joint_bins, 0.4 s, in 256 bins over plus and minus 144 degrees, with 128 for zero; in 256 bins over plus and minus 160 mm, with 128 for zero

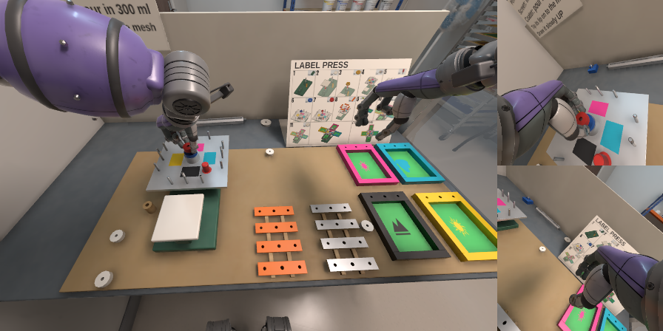R joints 68 65 -12 120 72 -91 20, 480 -302 227, -1 0 -100, 97 25 -1, 39, tips 15 20 124, 24 74 125, 6 73 125, -10 40 66. L joints 141 32 -116 114 71 -92 128, 516 145 154, 0 0 -100, -67 -74 0, 25, tips 16 -27 124, 23 -66 126, 6 -67 125, -10 -41 66. Torso joints 388. Base. Head -3 50. Camera 177 -4 463, 65 -3 -76, -4 -100 0

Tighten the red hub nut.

128 128 128 128 128 128 128 104 128 128 128 128 128 128 128 128 128 128 128 128 130 142 125 134 120 154 88 17 129 108 120 126 139 125 127 137 125 128 128 125 128 128 128 128 128 128
